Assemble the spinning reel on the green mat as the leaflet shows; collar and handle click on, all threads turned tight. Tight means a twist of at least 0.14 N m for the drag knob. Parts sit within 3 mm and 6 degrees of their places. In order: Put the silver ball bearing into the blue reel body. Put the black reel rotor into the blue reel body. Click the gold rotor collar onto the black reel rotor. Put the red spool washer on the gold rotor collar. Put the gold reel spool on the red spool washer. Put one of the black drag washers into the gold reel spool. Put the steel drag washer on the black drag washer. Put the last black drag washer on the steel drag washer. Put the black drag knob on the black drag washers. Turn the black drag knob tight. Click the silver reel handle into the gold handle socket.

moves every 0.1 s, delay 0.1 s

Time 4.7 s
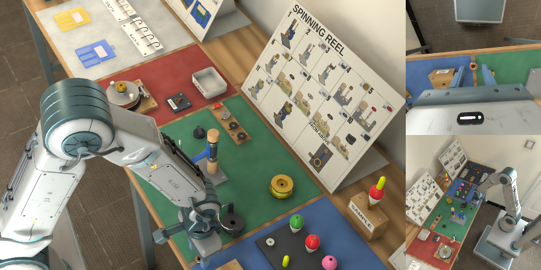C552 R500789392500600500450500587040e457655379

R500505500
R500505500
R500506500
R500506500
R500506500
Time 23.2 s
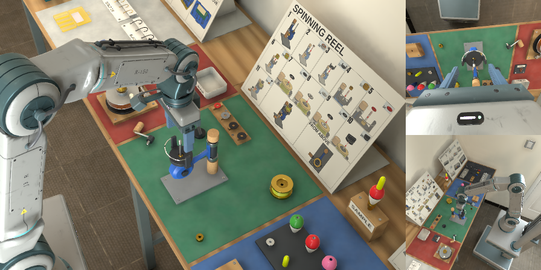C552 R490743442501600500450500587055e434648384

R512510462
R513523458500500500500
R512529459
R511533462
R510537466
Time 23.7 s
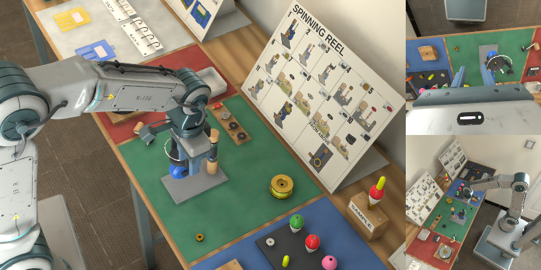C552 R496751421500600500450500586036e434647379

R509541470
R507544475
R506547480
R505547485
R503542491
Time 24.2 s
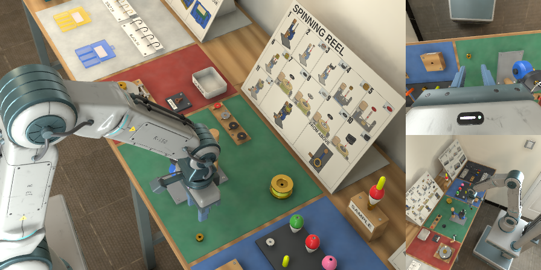C552 R500771408500600500450500586036e444650381

R501534495
R500524498
R500515499
R500507500
R500503500
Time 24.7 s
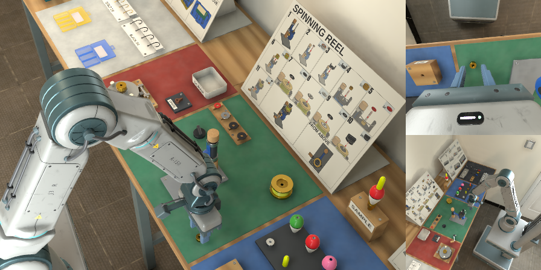C552 R501788405500600500450500586036e457656385

hold
hold
hold
R500501500
R499503499
R499505499
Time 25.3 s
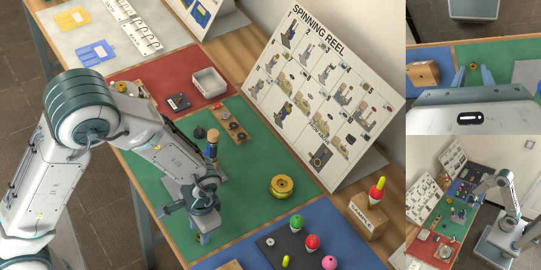C552 R501788405500600500450500586036e457656385

R500506499
R500506500
R500505500
R500505500
R500506500
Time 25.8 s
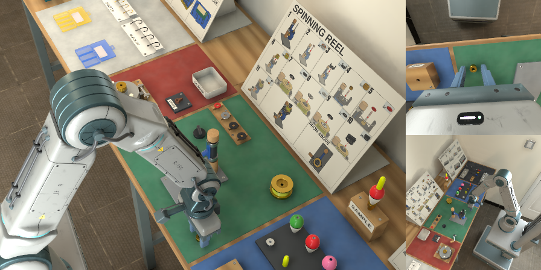C552 R500792405500600500450500586036e459658386

R500506500
R500505500
R500505500
R500506500
R500500500
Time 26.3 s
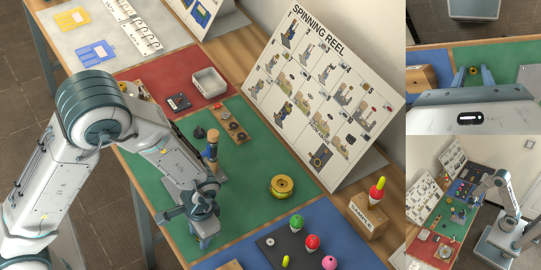C552 R500793405501600500450500586036e461659387

hold
hold
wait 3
R500498500
R500497500500500501464
hold
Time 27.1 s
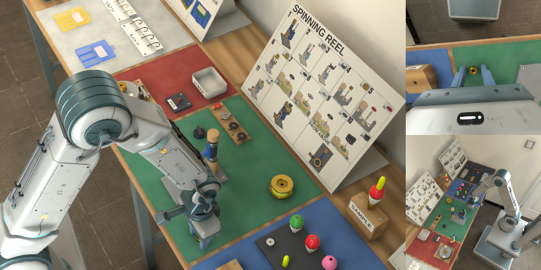C552 R500793405500600500450500586036e461658386

hold
hold
hold
hold
R500489500
R500477500
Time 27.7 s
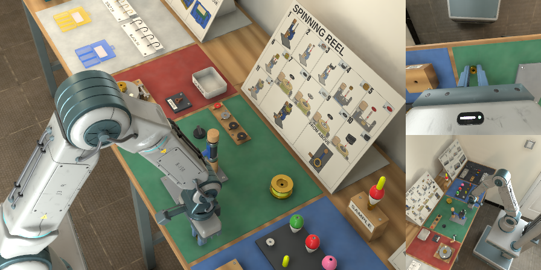C552 R500791405499600500450500586016e459658386

R500463502
R499454504
R498448509
R496447514500500500500
R494449520
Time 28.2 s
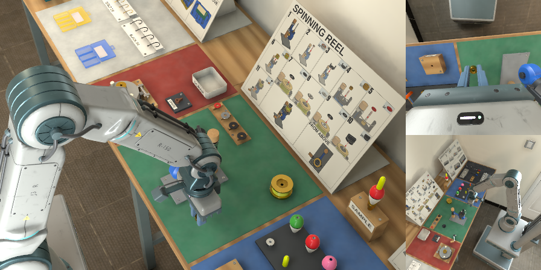C552 R500770408500600500450500586016e446651381

R493452526
R491457533
R489463539
R487471544
R487477546
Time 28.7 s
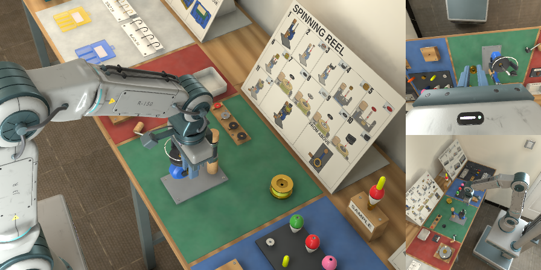C552 R495747424500600500450500587016e433647379

R488486543
R490493536
R493502524
R496508513
R498507505
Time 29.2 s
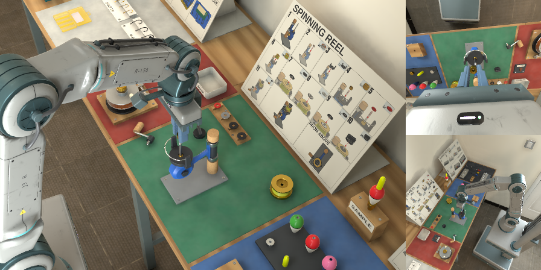C552 R489743443500600500450500586016e435648384

hold
hold
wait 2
R500501500
R500503500
R500505500
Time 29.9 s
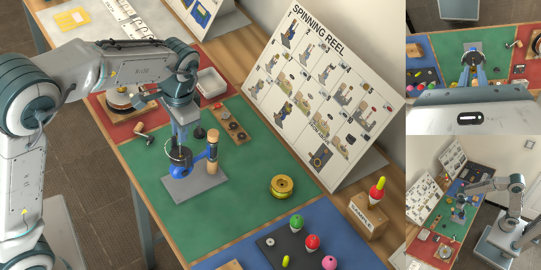C552 R489744443500600500450500586016e435648385

R500506500
R500506500
R500506500
R500506500
R500506500
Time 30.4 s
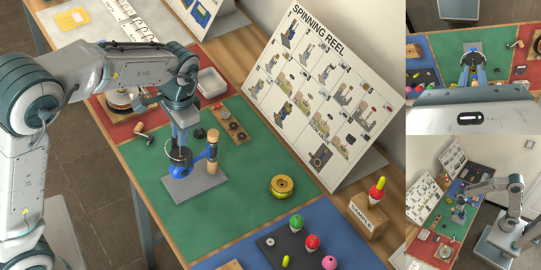C552 R489747443500600500450500586016e436649385

R500506500
R500505500
R500505500
R500505500
R500505500
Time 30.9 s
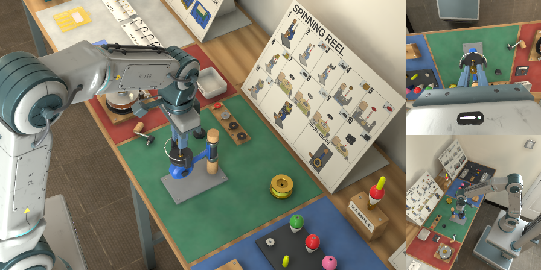C552 R489750443500600500450500586016e438649386

R500507500
R501506500
R500506500
R500506500
R500506500
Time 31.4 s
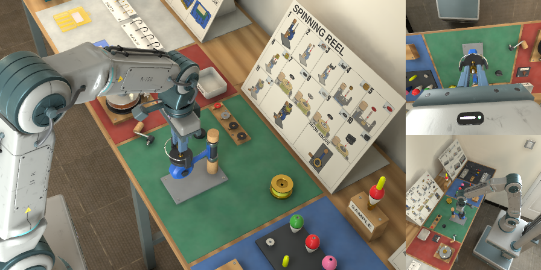C552 R489753443500600500450500586016e439650387

R500505500
R500505500
R500506500
R500506500
R500505500
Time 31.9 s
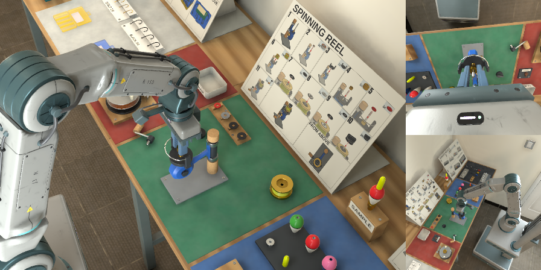C552 R489756443500600500450500586016e440650388

R500505500
R500506500
R500506500
R500505500
R500505500
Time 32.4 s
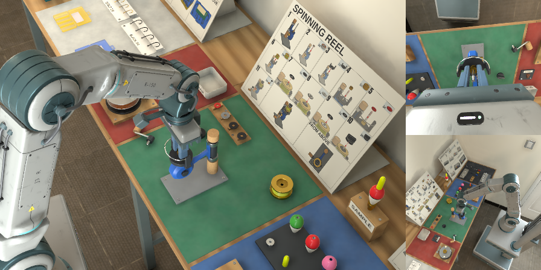C552 R489759443500600500450500586016e441651389

R500504500
hold
hold
R500501500500500500510
R500500500500500500508
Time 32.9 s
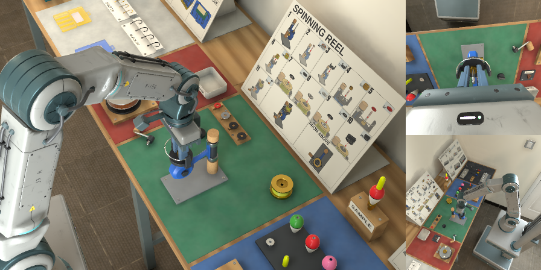C552 R489761443500600500450500586021e442651390

hold
R500498499
R500493499
R500489500
R500491501
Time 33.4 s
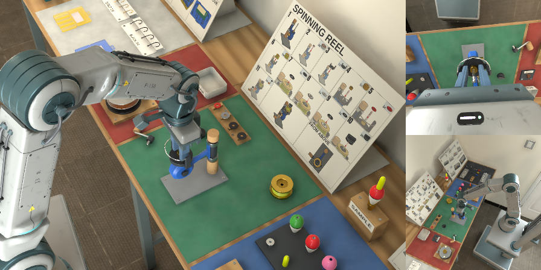C552 R489759443500600500450500586024e441651389

R500497500
hold
R500500499500500500485
hold
R500500500
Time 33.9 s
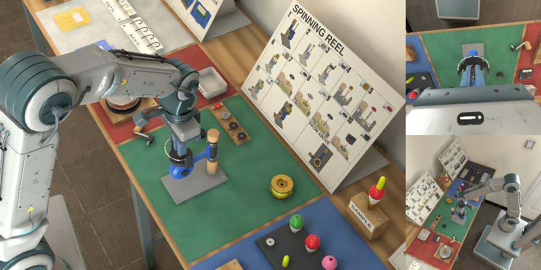C552 R489757443500600500450500586009e440650388

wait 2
R500502500
R500505500
R500507500
R500507500
R500509500
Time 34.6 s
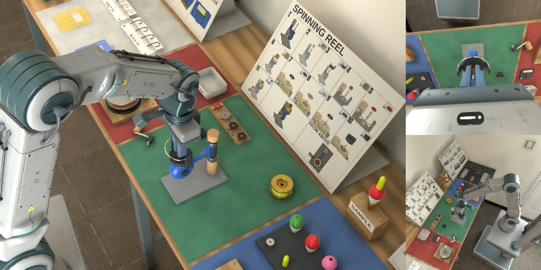C552 R489758443500600500450500586009e441651389

R500512500
hold
hold
R500501500499500501518
R500489500
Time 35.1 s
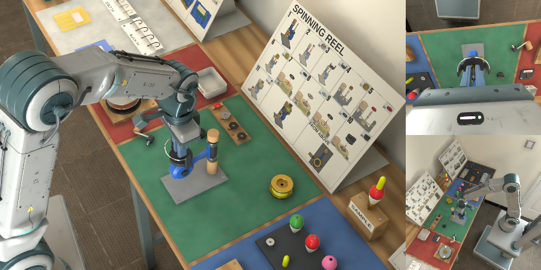C552 R489759443500600500450500586009e441651389

R501471501
R500459501
R503464508
R507476519
R512494533500500500500
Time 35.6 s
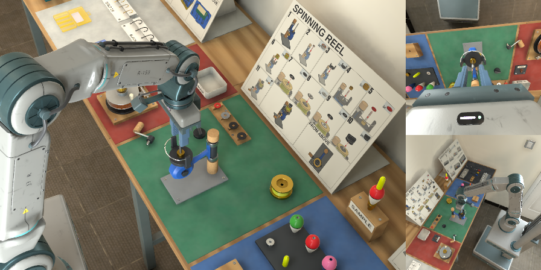C552 R490745444500600500450500586027e436649386

R516507543
R517518547
R517522548
R517525547
R517527546
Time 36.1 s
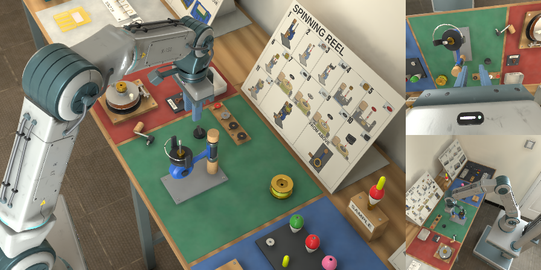C552 R498750468500600499450500586027e452660404

R516529545
R516529545
R516530544
R516532543
R515535540
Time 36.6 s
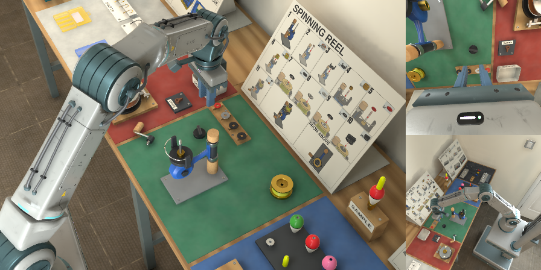C552 R506763489499600499450500586027e462675420

R513537537
R510536530
R508532521
R505524512
R503516505
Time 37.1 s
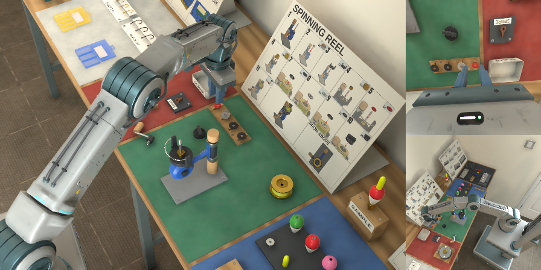C552 R512781507499600499450500586027e468698435

R501508501
R500504500
hold
hold
hold
